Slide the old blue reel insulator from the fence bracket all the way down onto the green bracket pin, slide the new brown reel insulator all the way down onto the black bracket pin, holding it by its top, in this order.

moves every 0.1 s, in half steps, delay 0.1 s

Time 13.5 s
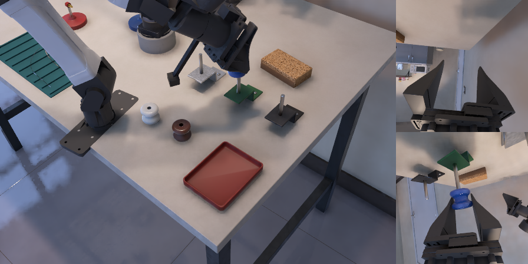C547 R518636416571563530462500592037 L567634502565559451565492576075

R503524501500500510500
R498524501
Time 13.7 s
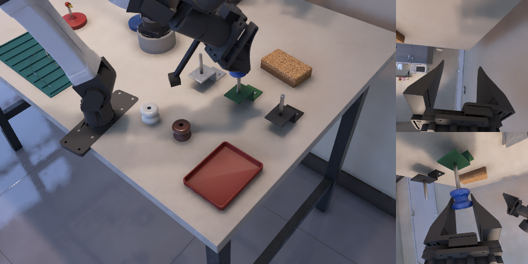C547 R518636416571563530461500592037 L567634502565559451565492576075

hold
hold
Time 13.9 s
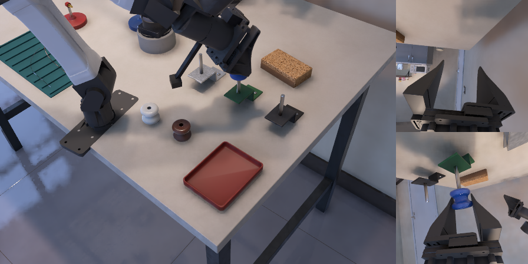C547 R518638416570565530462499592037 L567634502565559451565492576075

hold
R500518500502498499500
R503530501501498494500
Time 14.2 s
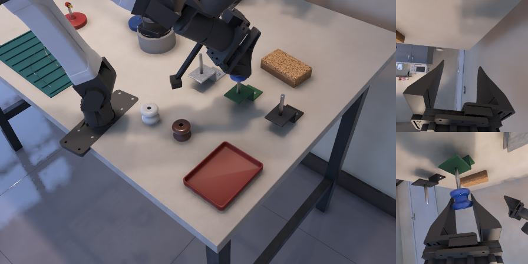C547 R518638416570565530461499592037 L567634502565559451565492576075

R504548499502498492500
R506562501500496490500
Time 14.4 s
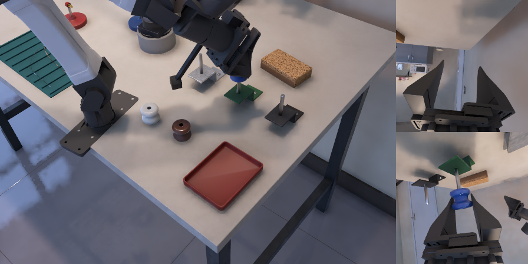C547 R519640416570565530462499592037 L567634502565559451565492576075

R507560503
R505554504501498494500
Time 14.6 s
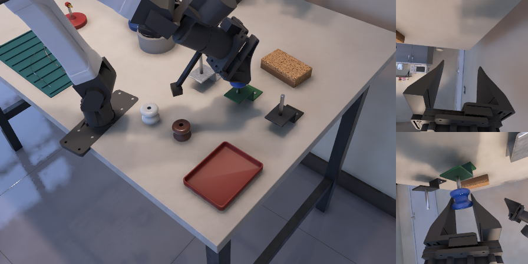C547 R518644416571564530462500592037 L567634502565559451565492576075

R501546504502498496500
R498540504502498499500
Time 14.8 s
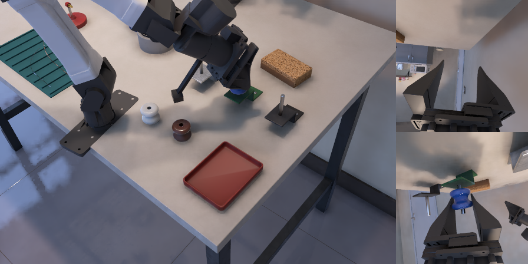C547 R518648416571564530462500592037 L567634502565559451565492576075

R497532502
hold
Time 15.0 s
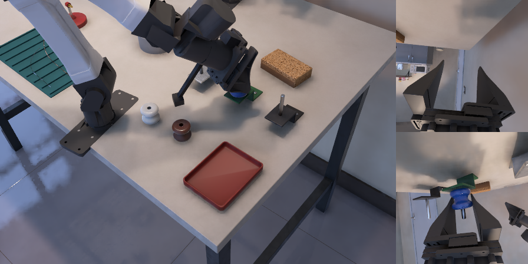C547 R519649416572563530461500592037 L567634502565559451565492576075

hold
hold
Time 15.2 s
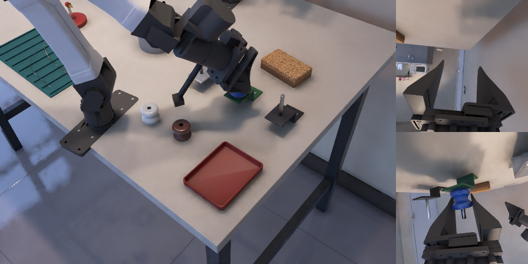C547 R519650416572563530461500592037 L567634502565559451565492576075

hold
R499508503500500500515
R505494504501498497537
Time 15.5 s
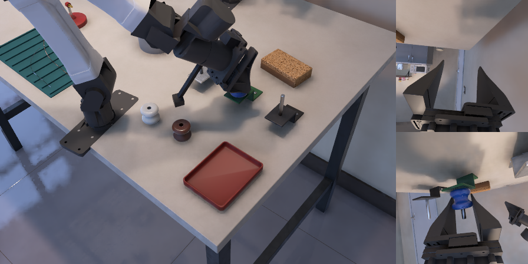C547 R519650416572562531461500592037 L567634502565559451565492576075

R505490504
hold
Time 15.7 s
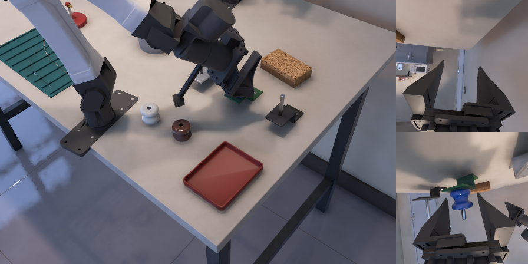C547 R519650416572562531461500592074 L567634502565559451565492576075

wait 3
R497474499499498496500
R486458497499496496500
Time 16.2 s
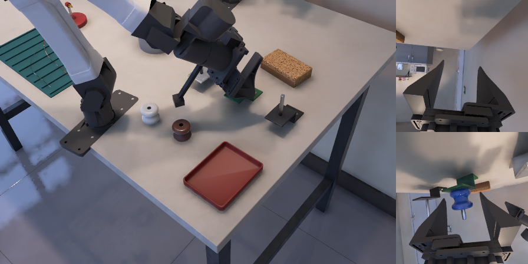C547 R519650416572562531461500592074 L567634502565559451565492576075

R463442492502494499500
R438430484502490503500
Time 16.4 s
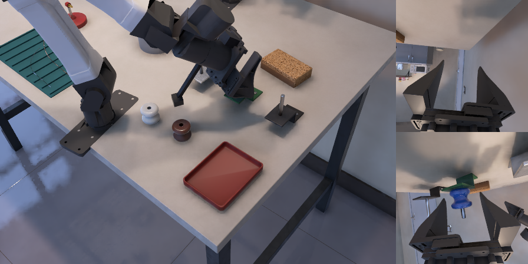C547 R518648416572562531461500592074 L567634502565559451565492576075

R409438473504486509500
R381456461504482517500
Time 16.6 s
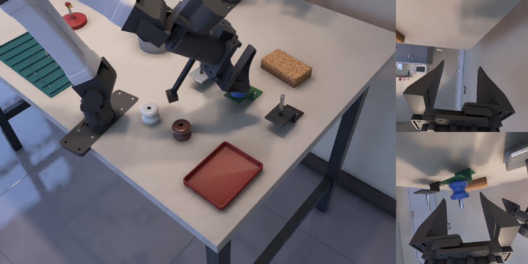C547 R515643415573561531461500592074 L567634502565559451565492576075

R362480454505480521500
R353500448505478521500
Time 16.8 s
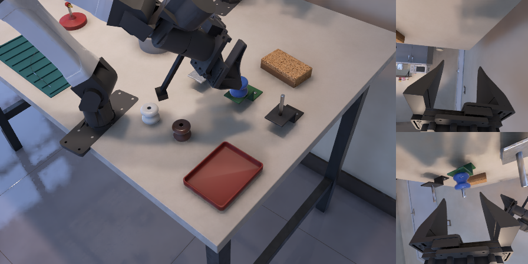C547 R509639410573561531460501592074 L567634502565559451565492576075

R359512447504480519500
R372516448502480513500
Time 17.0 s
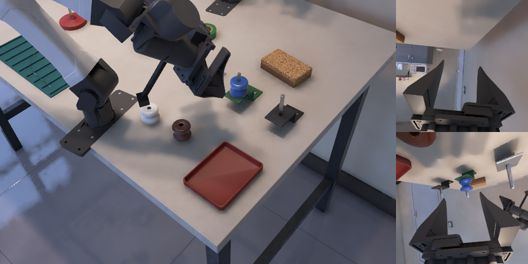C547 R500639404570565531461499592074 L567634502565559451565492576075

R390520449500482510500
R408522451496484505500
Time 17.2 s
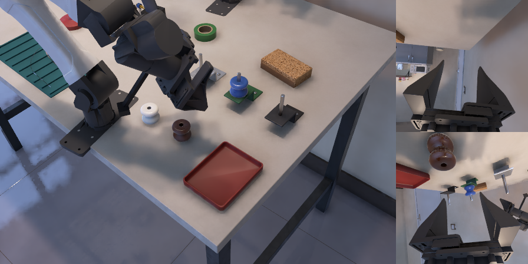C547 R491641398567568530462497592074 L567634502565559451565492576075

R433520456495486503500
R456516465496490501500
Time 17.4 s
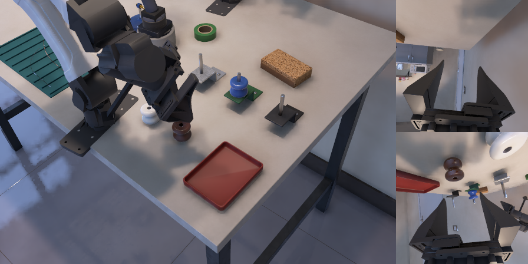C547 R484644394565570530462496593074 L567634502565559451565492576075

R480506478
hold
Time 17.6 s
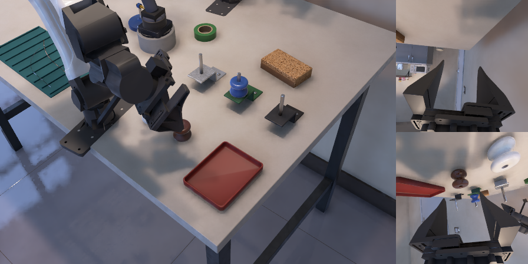C547 R480646391563571530462495592074 L567634502565559451565492576075

hold
R506488498
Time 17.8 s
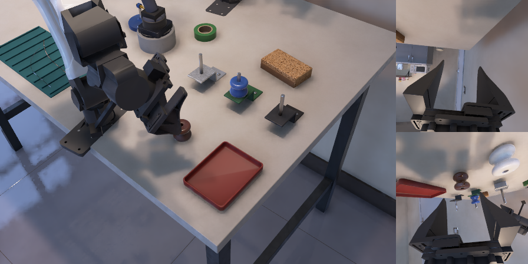C547 R480647390563572530460496592074 L567634502565559451565492576075

hold
R506488498499498496500
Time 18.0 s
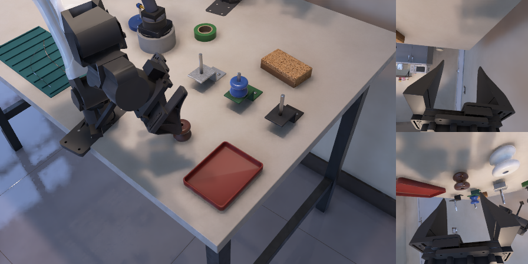C547 R480647390563572531459497591074 L567634502565559451565492576075

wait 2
R510504500497500499500
R514520503496502501500
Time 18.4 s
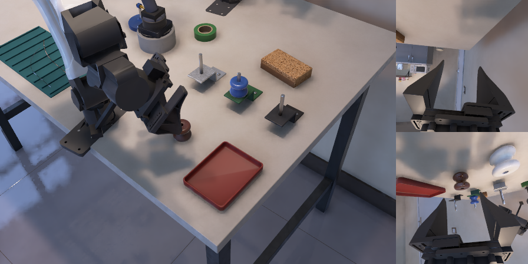C547 R480647390563572531459497591074 L567634502565559451565492576075

R525536505495504503500
R532552505493506507500
